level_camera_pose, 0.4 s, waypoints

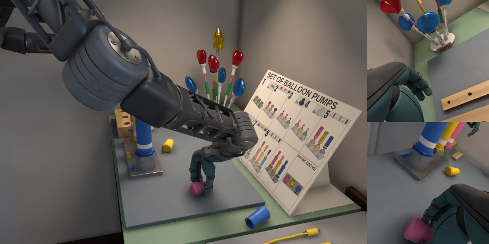R 45 492 735, -7 100 -3, -46 0 89, 24, tips 15 25 124, 24 65 125, 6 64 125, -10 41 65. L -229 390 1250, 0 100 -1, -90 -1 -44, 61, tips 15 -9 125, 23 -84 126, 6 -85 126, -10 -40 66. Base. Camera 1285, 0 38 92, 100 1 0
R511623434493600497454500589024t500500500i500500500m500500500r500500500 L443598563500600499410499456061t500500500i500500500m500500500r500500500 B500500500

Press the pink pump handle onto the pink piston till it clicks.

R511619434493600497454500589007t504538485i497480493m499482492r500500495
